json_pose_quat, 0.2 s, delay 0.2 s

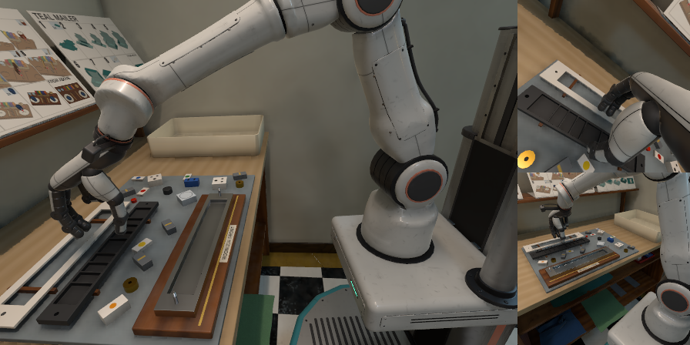R 719 49 90, -1 -1 -100, 99 -10 -1, 66, tips 22 23 177, 34 110 178, 9 111 178, -14 57 94, -31 55 85. Base. Camera 371 519 429, 1 -90 -45, -100 2 -6
{"arm": {"position": [0.719, 0.049, 0.090], "rotation": [0.002, -0.742, -0.670, 0.007], "gripper": 0.066, "thumb": [0.022, 0.023, 0.177], "index": [0.034, 0.110, 0.178], "middle": [0.009, 0.111, 0.178], "ring": [-0.014, 0.057, 0.094], "little": [-0.031, 0.055, 0.085]}, "base": [0.000, 0.000, 0.000]}

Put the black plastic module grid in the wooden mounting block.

{"arm": {"position": [0.719, 0.048, 0.070], "rotation": [0.001, -0.742, -0.670, 0.002], "middle": [0.009, 0.110, 0.178], "little": [-0.030, 0.056, 0.085]}}
